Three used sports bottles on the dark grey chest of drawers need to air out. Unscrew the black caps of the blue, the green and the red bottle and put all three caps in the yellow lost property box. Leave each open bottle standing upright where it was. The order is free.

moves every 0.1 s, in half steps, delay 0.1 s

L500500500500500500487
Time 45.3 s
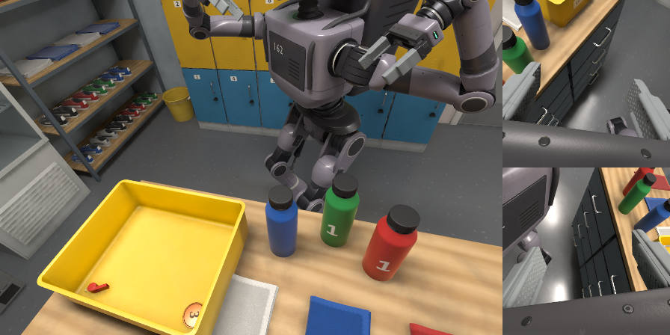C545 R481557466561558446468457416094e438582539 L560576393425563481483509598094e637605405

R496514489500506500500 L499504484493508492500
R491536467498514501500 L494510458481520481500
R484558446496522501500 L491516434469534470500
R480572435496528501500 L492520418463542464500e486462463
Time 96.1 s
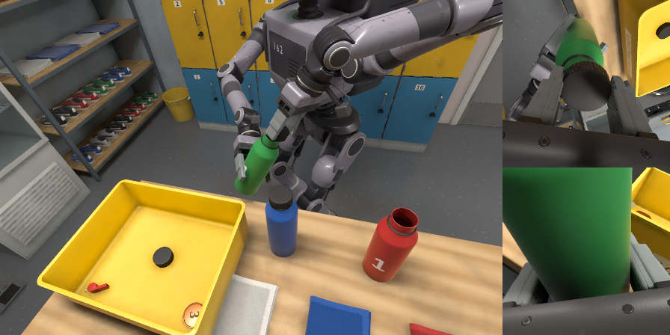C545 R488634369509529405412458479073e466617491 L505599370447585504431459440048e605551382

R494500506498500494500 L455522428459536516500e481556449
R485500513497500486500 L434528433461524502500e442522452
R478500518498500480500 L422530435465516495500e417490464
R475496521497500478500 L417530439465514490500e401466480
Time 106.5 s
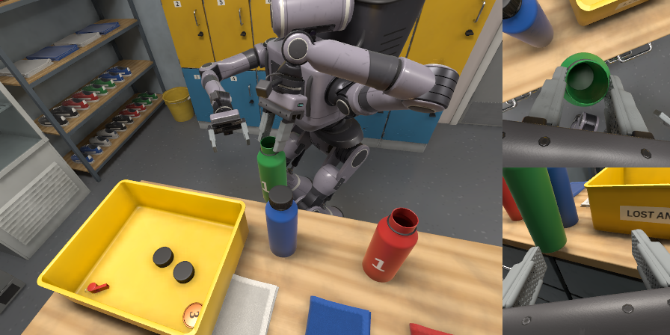C545 R470630402520518404402500480094e441628525 L503604365471592472431500572042e587581371

R500500500 L583504432498464501500
L585504432498464501500
L585504432498466501500
L581502433496466501500e540538501
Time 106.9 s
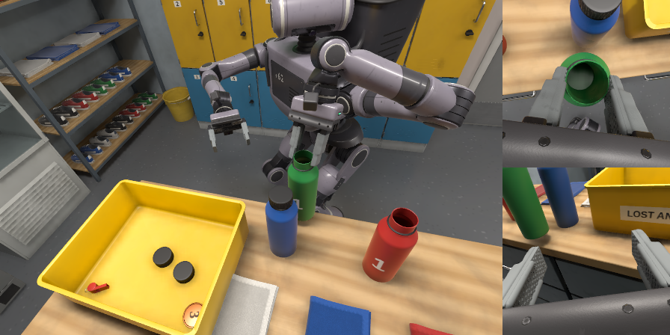C545 R470630402520518404402500480094e441628525 L521605350478591465415500553042e596592368

L572504443494470502500e538528506
L558508453496476501500e526530502
L540516468497484499500e516534497
L520522483497492499500e507528496
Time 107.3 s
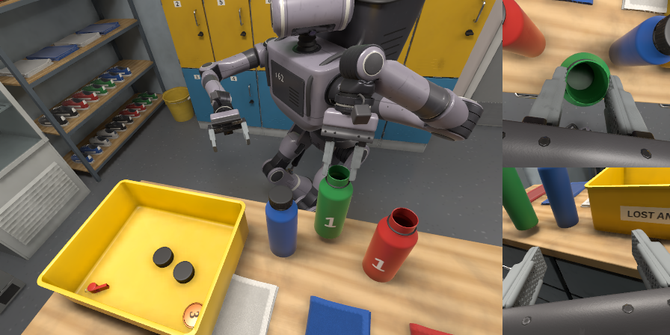C545 R470630402520518404402500480094e441628525 L535606339484590459406499535042e602599369

L506522494e506518498
L499518498
L500510500
hold
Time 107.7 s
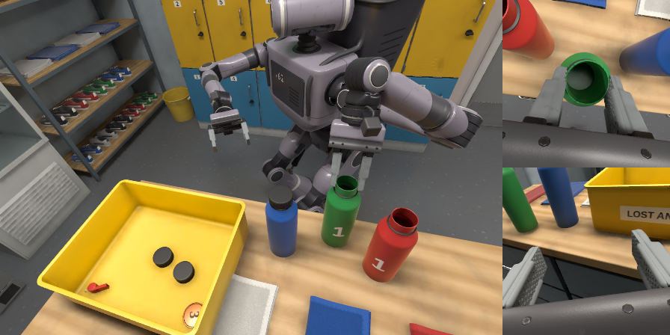C545 R470630402520518404402500480094e441628525 L536611337485590458406500533042e603603368

L500500500
hold
hold
L500500500500500500533
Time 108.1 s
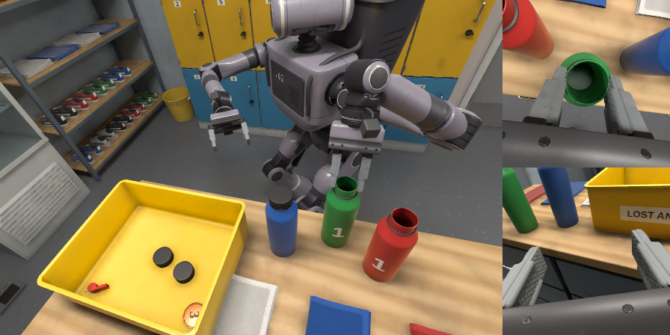C545 R470630402520518404402500480094e441628525 L536611338486590458406500533042e603603368

hold
hold
hold
hold
hold
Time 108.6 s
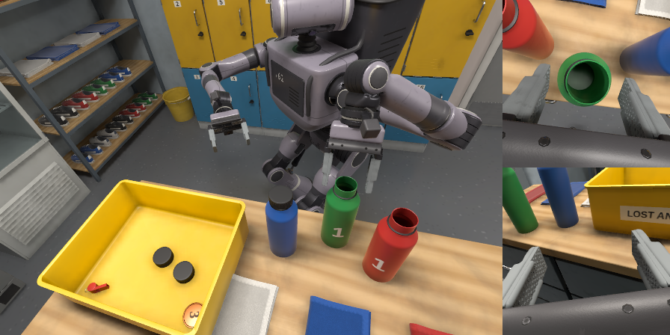C545 R470630402520518404402500480094e441628525 L536611338486590458406500533075e603603368

R500498500499500504500 L502488506e507482508
R501498497500498513500 L504464513e515444525
R503496495501496521500 L504446518501506497500e516422537
R503496495501496527500 L501442516499518492500e509420539
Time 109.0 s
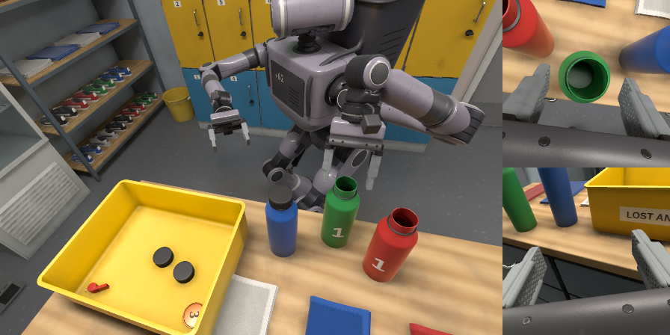C545 R471629401520519404403494479094e440625524 L537606339486590458406501534075e605593373

R502498493501496529500 L490456509498538482505e498422539
R504498492502494531500 L478472503499560471500e484434528
R502496493499494530500 L470488497499576465500
R502496493501494527500 L466498492501586464500
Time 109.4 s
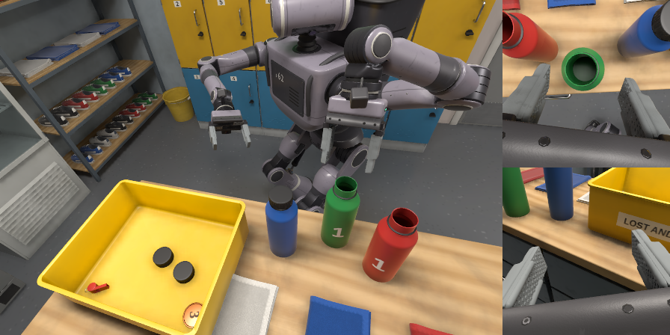C545 R471629400519523405407473475094e441617522 L534598341487592462423515562080e602580378

R503498495502494525500 L465500490501590464500
R503496495500496519500 L465500490499592465500
R501498497499498511500 L466500492499592466500
L466502492503592470500
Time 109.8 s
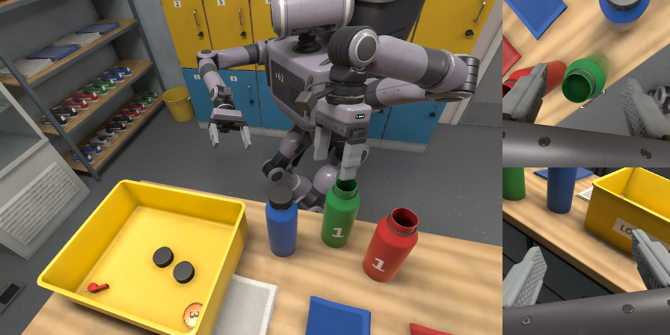C545 R472628399518526405414458472094e441612521 L526598339490595471483527595080e593575377

L466500492503594472500
L465500490502596474500
L465500490503596476500
L465500490505596477500
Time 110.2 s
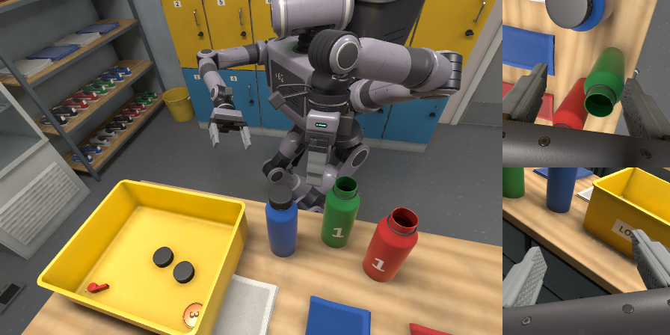C545 R472628399518526405414458472094e441612521 L519598337493598479552521583080e582572376

L466500492506596479500
L466500492504596482500
L466500492505598484500e442506492
L465500490508598485500
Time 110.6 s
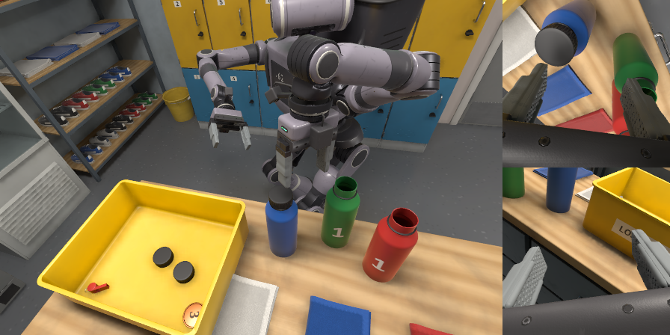C545 R472628399518526405414458472094e441612521 L512598336496599488595508529080e570572374

L465502490508596487500
L466500492510594491500
L471498495508582493500
L479500494505562496500
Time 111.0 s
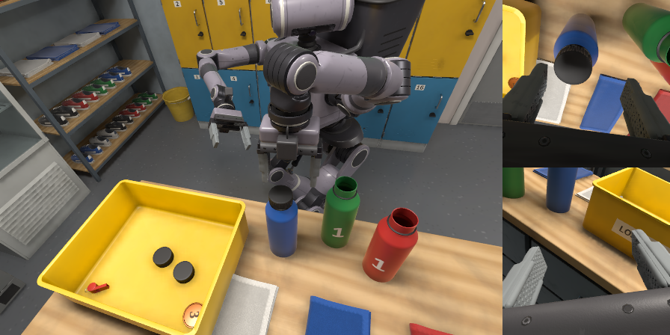C545 R472628399518526405414458472094e441612521 L504598334499600497592500462080e556573375

L488500496504538499500
L495500497502518499500
L498500501
hold
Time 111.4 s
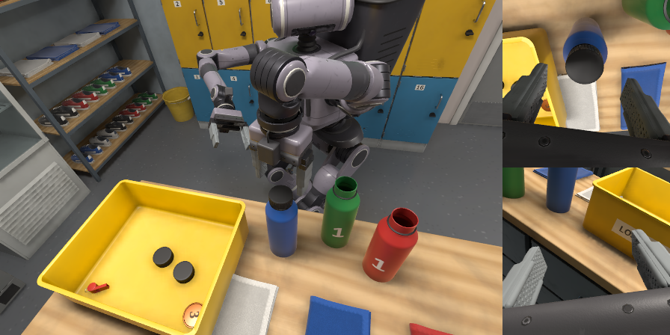C545 R472628399518526405414458472094e441612521 L502598333500600500581500441080e552574375

hold
L500518500500498500491
L500536500
L502550499500500500500
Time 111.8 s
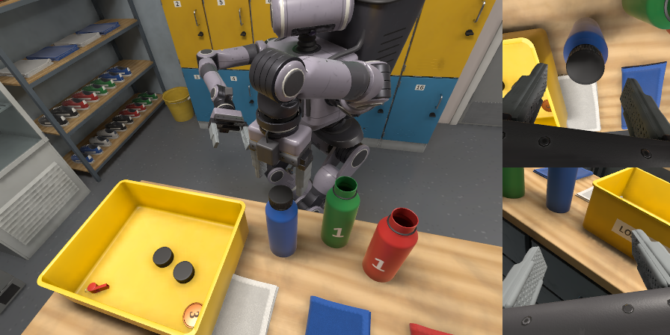C545 R472628399518526405414458472094e441612521 L502600333500600500581500441080e555575374

L501552502
L501544502
L501532502
L500516500
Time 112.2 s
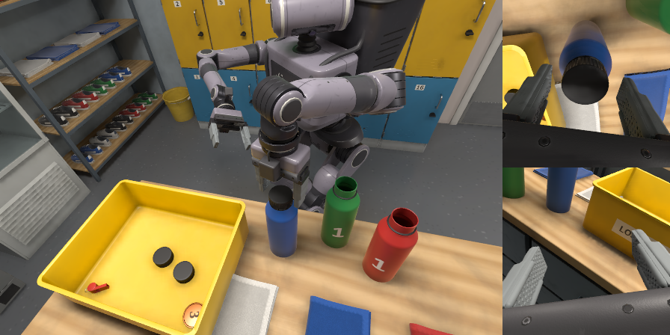C545 R472628399518526405414458472094e441612521 L502610334500600500581500441071e560578371

hold
L498500501
L501500502500500500460
L500500500500500500460
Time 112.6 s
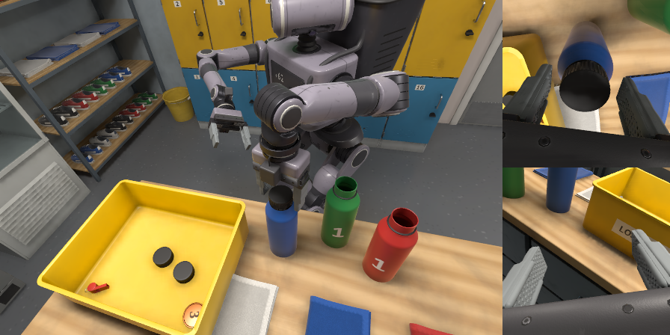C545 R472628399518526405414458472094e441612521 L502611334500600500581500441071e560578371

L500500500500500500460
hold
L500500500500500500460
L500500500500500500490
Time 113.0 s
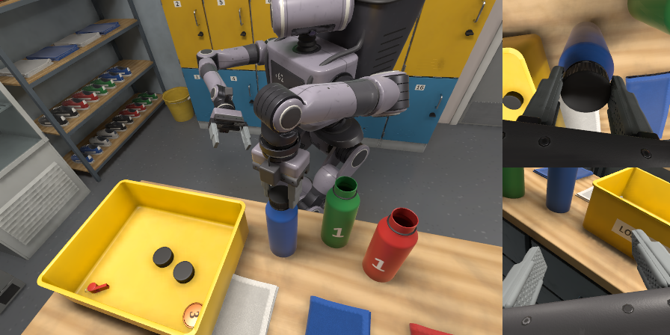C545 R472628399518526405414458472094e441612521 L502611334500600500581500441048e560578371

L500500500500500500490
L500500500500500500490
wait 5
L500484500
L501468502
L501460508501504502500
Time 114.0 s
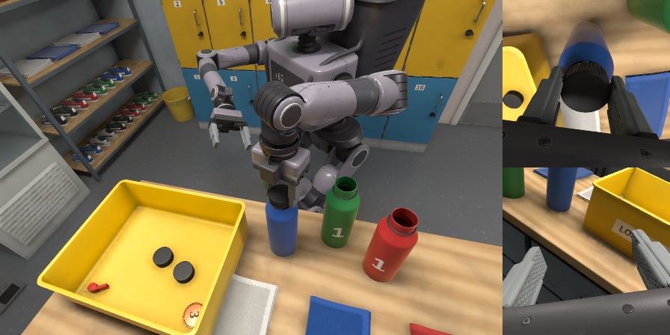C545 R472628399518526405414458472094e441612521 L502608334500600500581500441048e559577372

L502462518499508504500
L504474537500516506500e531496498
L505488553499522509500
L506498563500528513500
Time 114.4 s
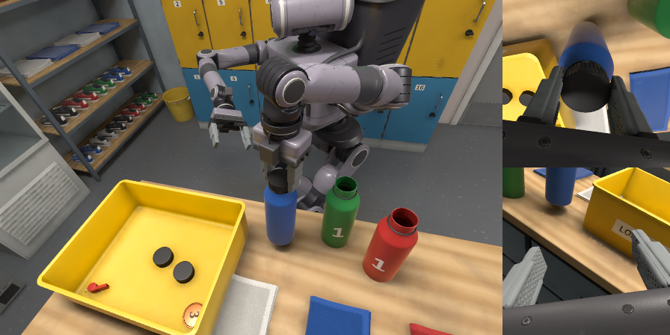C545 R472628399518526405414458472094e441612521 L503603341495600499574503433048e565575372

L504504568501530515500
L496506571499532515500
L492506570497532516500
L484504566495532516500
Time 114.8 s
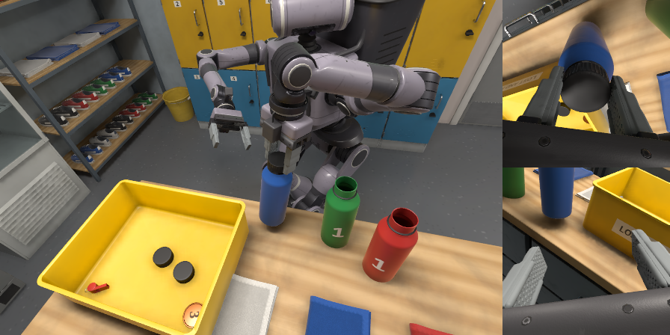C545 R472628399518526405414458472094e441612521 L502604356484599500556509418048e576578370

L477504564495530516500
L470506561495530516500
L465504560493528517500
L463504559491528518500
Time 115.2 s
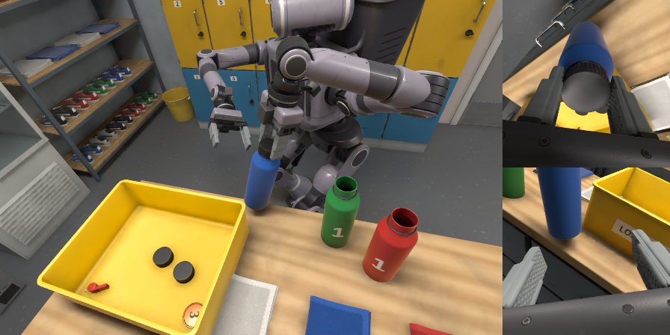C545 R472628399518526405414458472094e441612521 L496605369472596500535510407048e578580370

L462504557489528518500e497506497
L466504556487526519500
L471504552489524516500
L479502545490520514500
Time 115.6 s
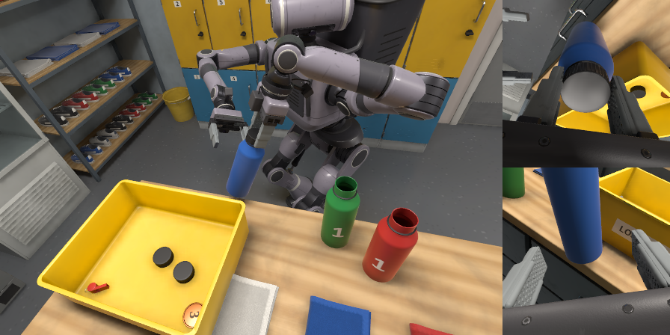C545 R472628399518526405414458472094e441612521 L489606381460592498516505401048e578580370

L487502532492514509500
L494502515497508505500
L497500505
hold
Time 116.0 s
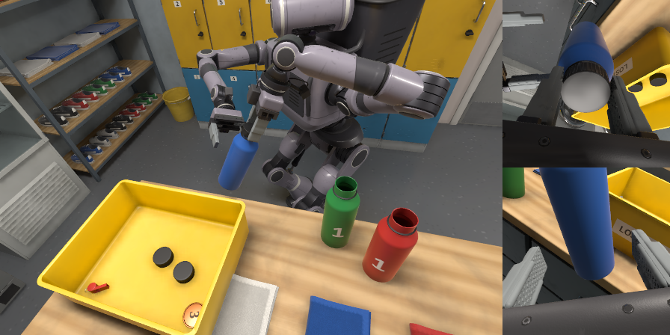C545 R472628399518526405414458472094e441612521 L487607385456590499508503400048e578580370

hold
R504506480
R508512460
R512518441e523496444
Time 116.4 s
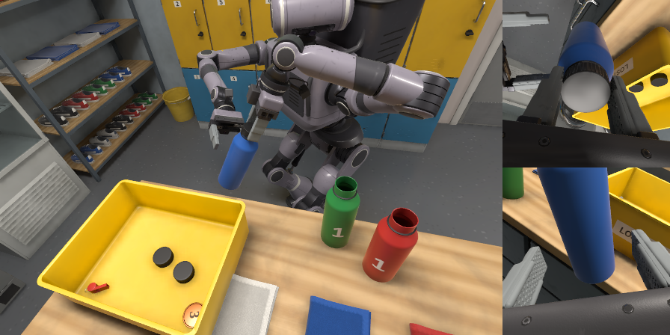C545 R473629395518526405414458472094e443613517 L487607385456590499509503400048e578580370

R512518435e530492437
R513516432
R511516437
R509512451
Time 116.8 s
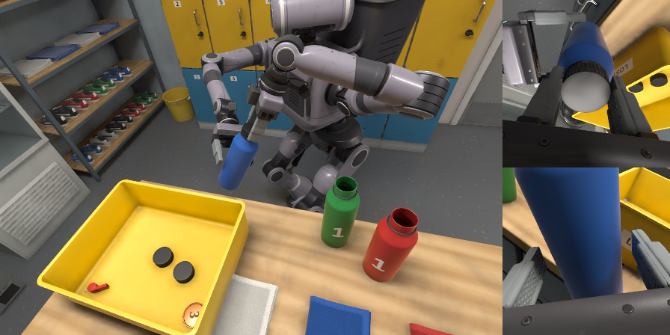C545 R475633381518527405414458471094e450610504 L487607385456590499509503400048e578580370

R505508465
R502504480
hold
hold
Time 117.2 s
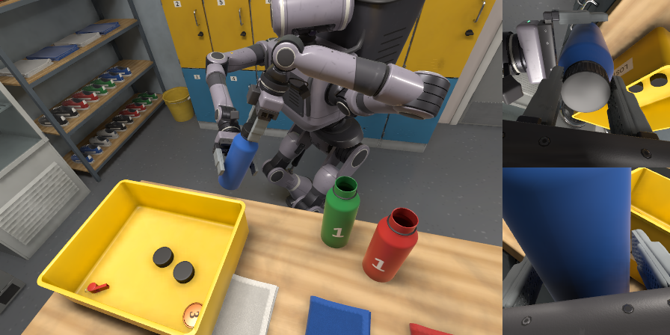C545 R476634376518526405414458472094e454608499 L487607385456590499509503400048e578580370

R499500503500500500460
R500502500500500500460
R500502500500500500460
hold
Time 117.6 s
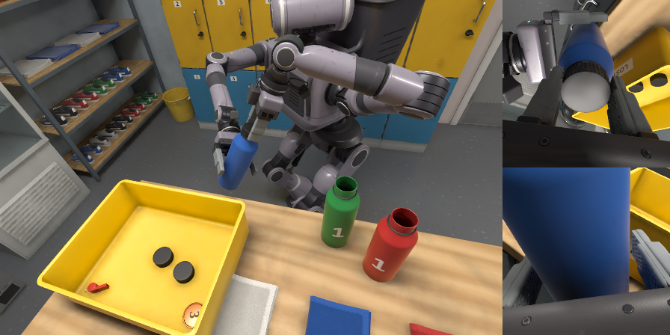C545 R476634376518526405414458472094e454608499 L487607385456590499509503400048e578580370

hold
R500498500500500500460
R500498500500500500490 L500500500500498500500
R500498500500500500490 L500500500504488501500
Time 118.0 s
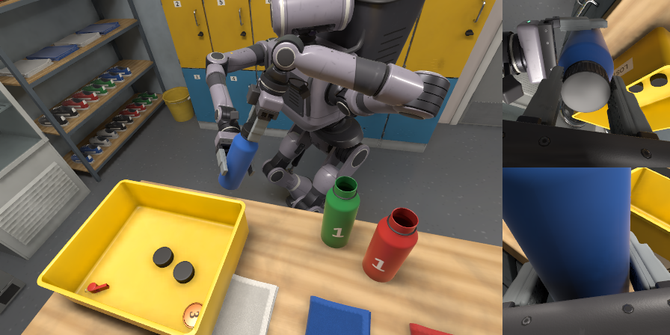C545 R476634376518526405414458472074e454608499 L487607385456590499509503400048e578580370

R500500500500500500490 L500500500513474500500
L499500498522454501500
L499498496530436503500
L499498496539418504500
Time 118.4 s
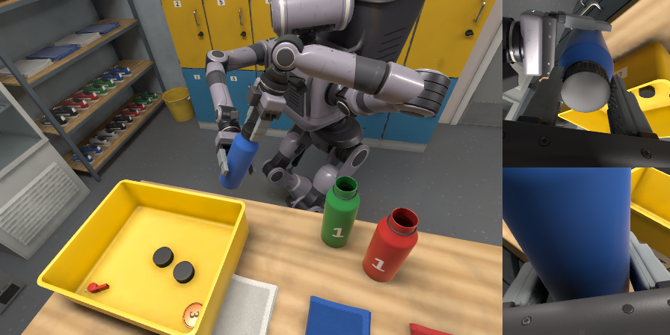C545 R477635377519528406414459471074e454606499 L487607385457590499536516408048e579578370

R497496497 L499498496546402504500e504492507
L499498498547398503500
L499498498549398503500
L499498498549398503500
